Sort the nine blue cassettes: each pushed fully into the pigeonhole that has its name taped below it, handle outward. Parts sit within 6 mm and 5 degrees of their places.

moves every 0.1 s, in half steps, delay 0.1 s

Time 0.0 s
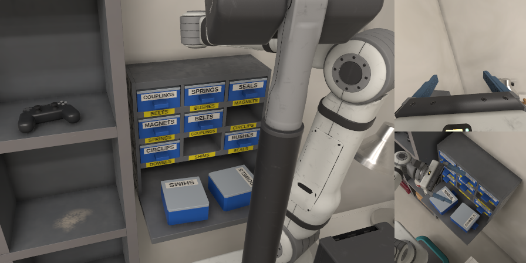C531 R549561481578507562561515422110e566550376

hold
B497500500
B488500500
B476500500
B466500500
B460500500
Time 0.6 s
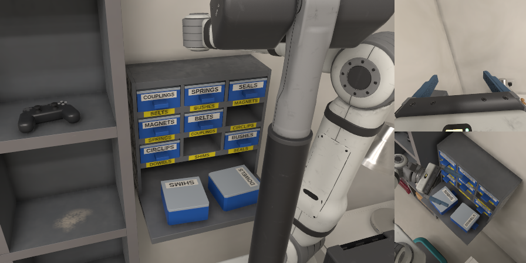C531 R551561475578507562560515422110e568550371

B457500500
B458500500
B462500501
B470500501
B481500501
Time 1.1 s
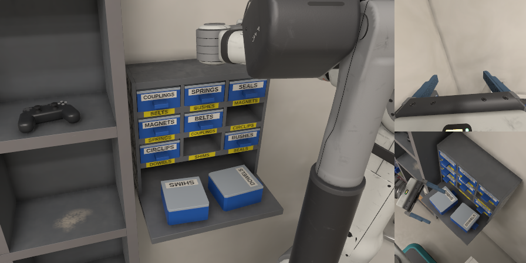C531 R558560454578506562560515422110e574550351

hold
hold
hold
hold
hold
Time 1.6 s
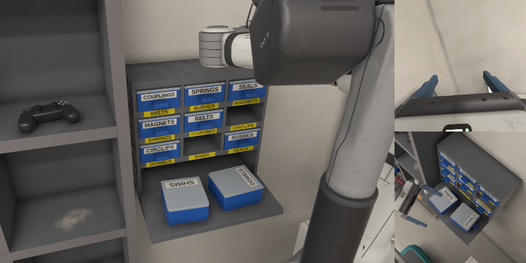C531 R559561452578507562561515422110e576550346

hold
B500500500
R500504500
R502512499e500512500
R500524500e500526500
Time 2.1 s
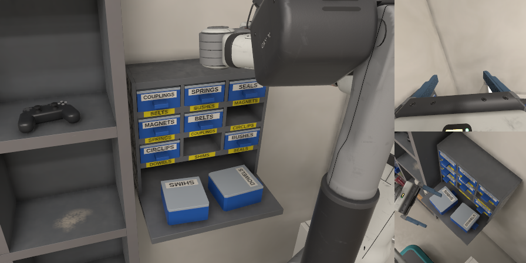C531 R559562452578507562561515422110e576550346

R500534500e500538500
R500542500e500542500
R500550500e500544500
R500552500e498544501
R500548500e500542500
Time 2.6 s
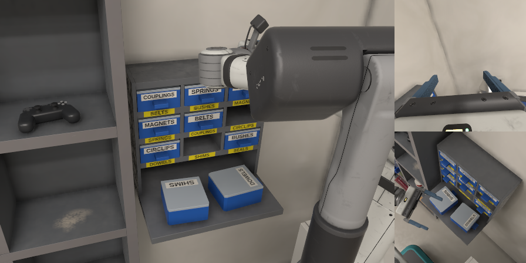C531 R559574452578506562561515422110e576561346

R500542500e500542500
R500542500e500542500
R500540500e500542500
R500540500e500542500
R500542500e500542500
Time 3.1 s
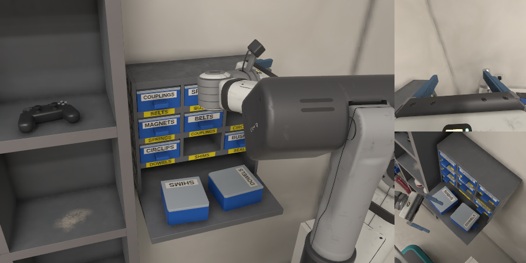C531 R559585452578507562561515422110e576572346

R500542500e500542500
R500542500e500542500
R500542500e500542500
R500540500e500542500
R500540500e500542500
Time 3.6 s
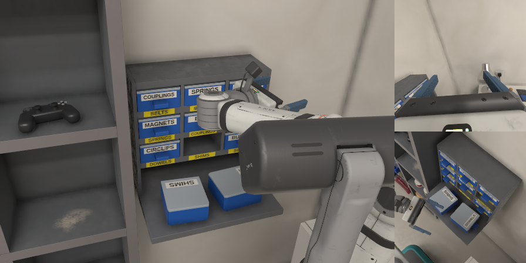C531 R559596452578507562561515422110e576584347

R500540500e500542500
R500542500e500542500
R500542500e500542500
R500540500e500542500
R500538500e500542500
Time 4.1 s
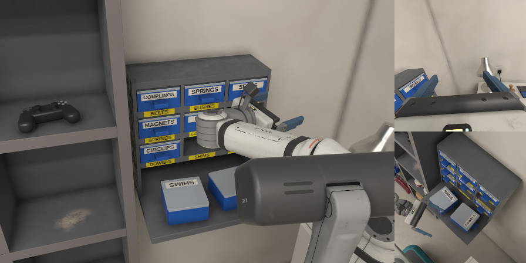C531 R559607452578507562561515422110e576595347

R500534500e500542500
R500526500e500538500
R500514500e500524500
hold
hold
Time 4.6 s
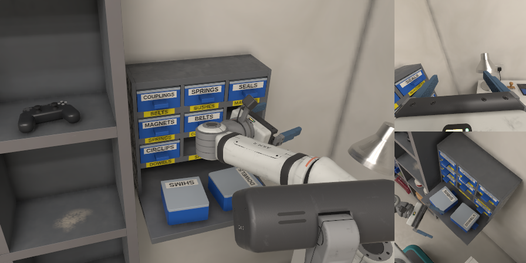C531 R559613452578507562560515422110e576602346

hold
hold
R500506507498502508460
R501510516498506518460
R503516529497512535460
R503520541498516552460
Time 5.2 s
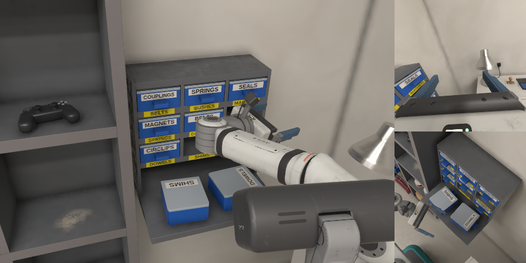C531 R559615455579518558554522419098e573602349

R501524552500520562464
R499524553501524567500
R498524554504526567500
R497522553508528567500
R497522553510530565500
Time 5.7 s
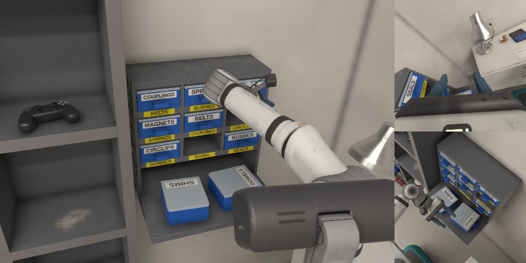C531 R559621469566561543513546412062e563601362

R494520552512530564500
R494518552513532563500
R494516552513534563500
R495516554515534562500
R493514555517534561500
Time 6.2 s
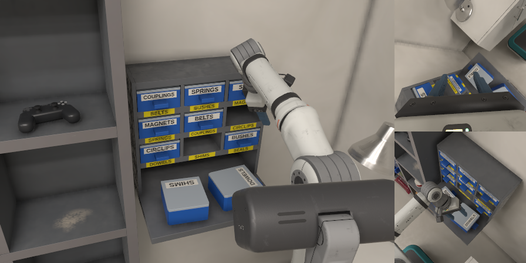C531 R558626483534587536458548423062e560602375

R492512553517536561500
R493512555518536560500
R493510555518536560500
R495508554518536560500
R494508552518536556500
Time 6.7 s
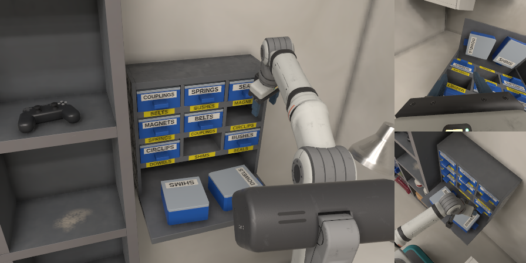C531 R557629498497589546416523451062e563603381

R495506547516532549500
R498504533513522537500
R501502519508512523500
R498500508504506509500
hold
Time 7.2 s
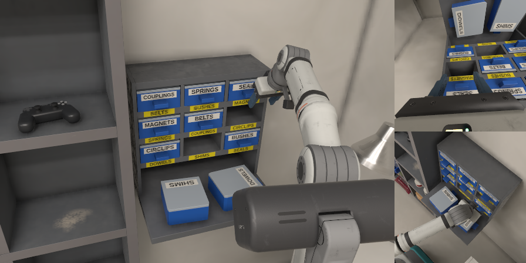C531 R556630506482581556405500469062e565603381

hold
hold
R496506515504500502500
R489514534509498503500
R479520559512498504500
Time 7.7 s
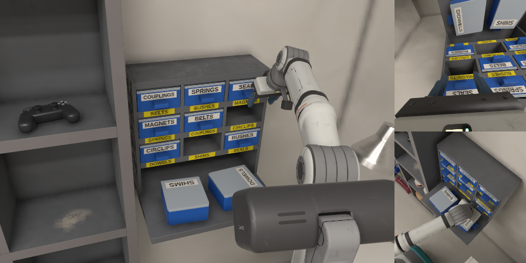C531 R555631508481579558405500470062e564603382

R473518575509500503500
R473512575507500503500
R480504561504500502471
R489498534
R494498516
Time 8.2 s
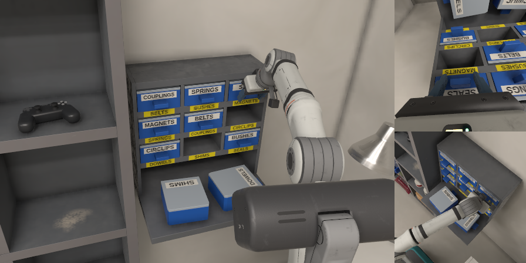C531 R550634525479576562405499469058e564607395

hold
hold
hold
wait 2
R507498486502500499500
R514496467
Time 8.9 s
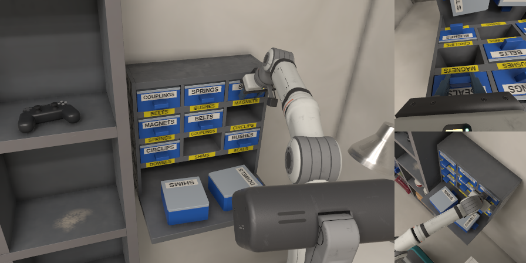C531 R549635526479575562405499469043e563608396

R523496437
R529496414
R532496397
R536498392
R535500393
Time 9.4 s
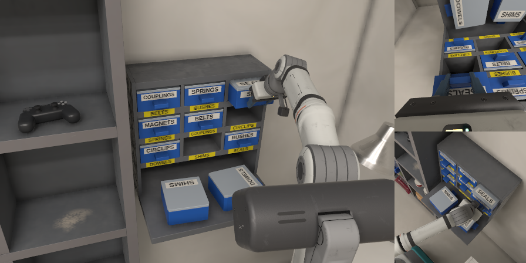C531 R555634508480575563405500469043e565603379

R534500396
R525510400
R509526408
R481550431
R457572454
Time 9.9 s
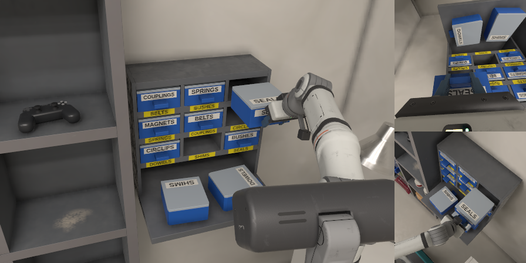C531 R562637481479575563405500469043e563601352

R442586471
R437586474
R437586477
R435586478
R435588478
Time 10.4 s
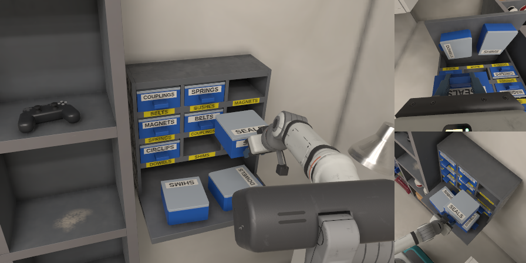C531 R547658472480575563405501469043e565602343

R436586480
R438580493
R439568509
R453546524
R469520530
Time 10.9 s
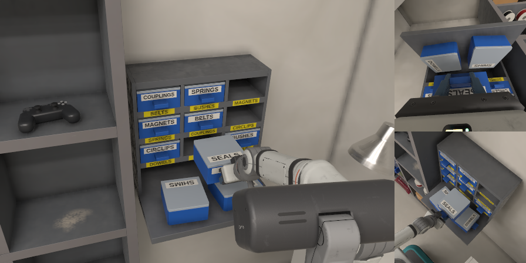C531 R529681471480575563405500469043e566601353

R485504524
R494500516
R498498508
hold
hold
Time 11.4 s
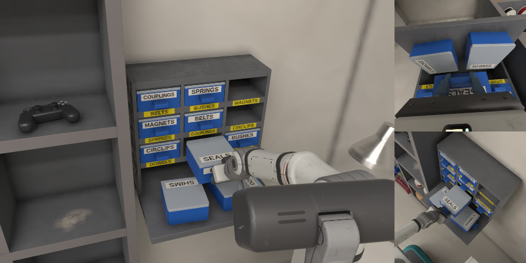C531 R526683476479575563405500469043e565601357

R500498500
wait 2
R495498511
R490498521
R488498532
R487496538501500502500
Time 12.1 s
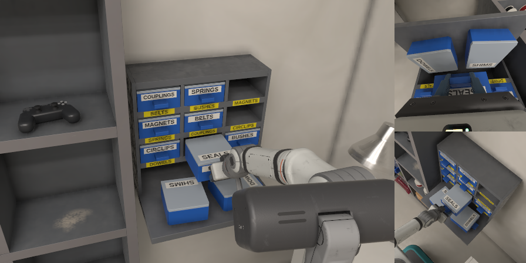C531 R525683479480575562405500469043e564601360

R484498549
R479500562
R470498582
R466498597
R465500600
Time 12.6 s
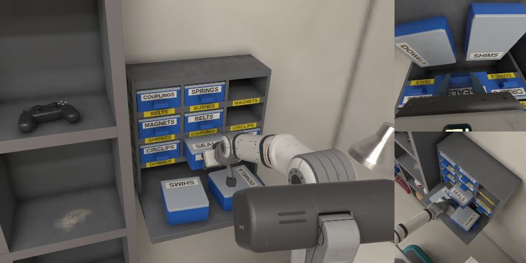C531 R518683498479576562405500469043e557603379

R470500592
R478498568
R487498542501500502519
R495498518
R499498506502500499500
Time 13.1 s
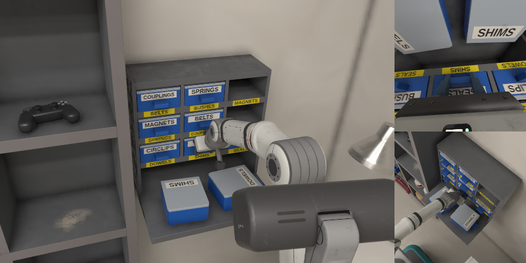C531 R513683514479576562405499469044e553607393

hold
hold
hold
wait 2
R504500488
R507500471
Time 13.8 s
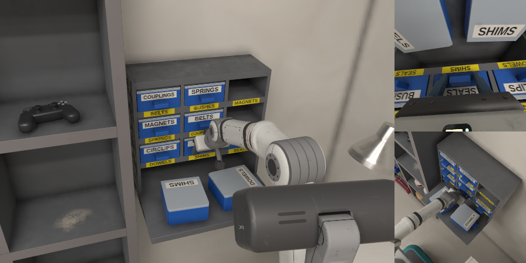C531 R513683514479575563405500469062e553607393

R511496447
R508490432
R483476439
R455462453
R431452464
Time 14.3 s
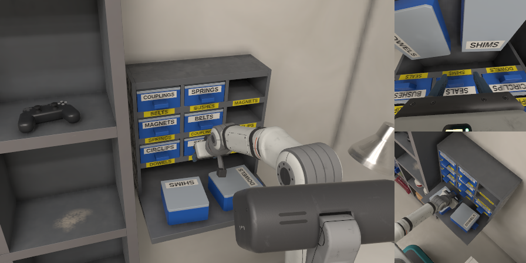C531 R512679500479575563405500469062e556604382

R421448468
R418444470
R417446473
R420446477
R422452484
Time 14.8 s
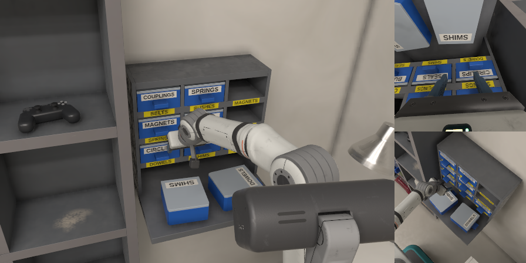C531 R491665492480575563405500469062e553603378

R436464512
R452480537
R469492547
R481498544501498502470
R490498528
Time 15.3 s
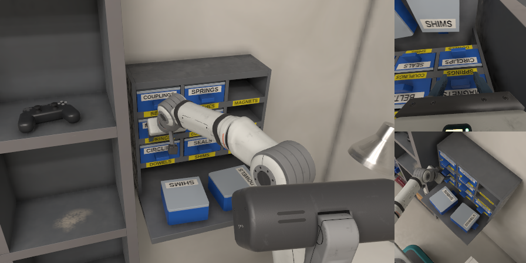C531 R477659500479575563405500468062e544607387

R497500514
R499498503
hold
hold
hold
